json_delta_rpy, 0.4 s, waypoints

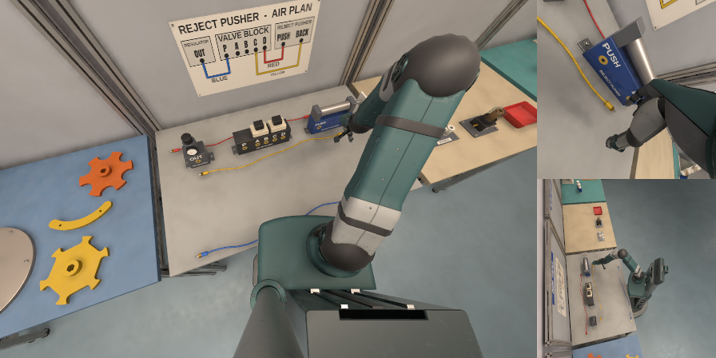R 574 -185 944, 6 -40 -91, 99 17 -1, 48, tips 15 3 124, 16 90 125, 6 44 75. Base. Head 0 64. Camera 2 173 1628, 44 0 -90, 0 -100 0

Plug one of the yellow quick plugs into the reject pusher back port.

{"arm": {"position": {"x": 24.0, "y": -13.9, "z": -30.0}, "rotation": {"roll": 0.6, "pitch": -0.6, "yaw": 0.3}, "thumb": {"thumb_x": -0.1, "thumb_y": 0.0, "thumb_z": 0.0}, "index": {"index_x": 0.0, "index_y": 0.0, "index_z": 0.1}, "middle": {"middle_x": 0.0, "middle_y": 0.0, "middle_z": 0.3}}, "base": {"forward": 0.0, "left": 0.0, "turn_left": 0.1}}
